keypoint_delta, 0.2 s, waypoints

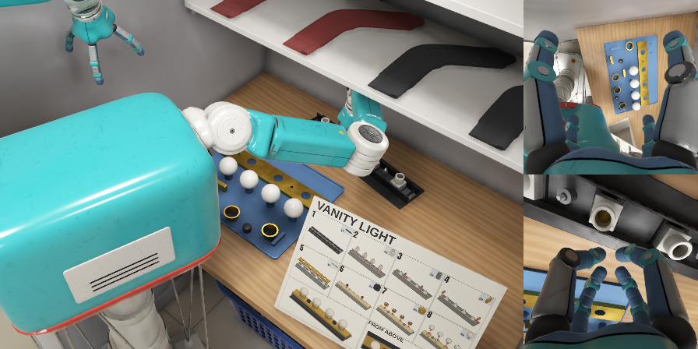R 269 1079 1132, -4 100 4, 27 5 -96, 20, tips 0 -17 123, 16 0 123, 0 17 123, -16 0 123. L -312 646 942, 0 93 37, 4 -37 93, 126, tips 0 73 123, 73 0 123, 0 -73 123, -73 0 123. Base. Camera 1157, 1 73 68, 100 -2 0

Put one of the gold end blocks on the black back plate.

R403501519486499497502501515t500501499i501500501m500500500r500500500 L499500501502501498501500498 B500500500
